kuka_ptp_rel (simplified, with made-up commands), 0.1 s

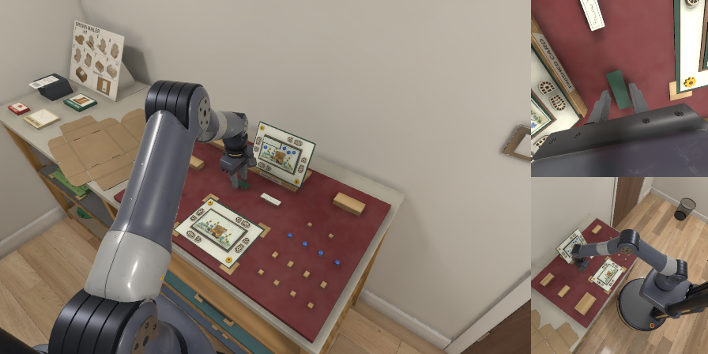R joints -23 67 56 0 57 113, 606 229 41, 0 0 -100, -100 1 0, 36. Torso joints 545. Base. Camera 61 -285 764, 58 43 -69, 59 -81 -1

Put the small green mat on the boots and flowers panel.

PTP_REL {A1 -0.08, A2 0.10, A3 -0.31, A4 -0.03, A5 0.31, A6 0.09}
GRIP(20.0)
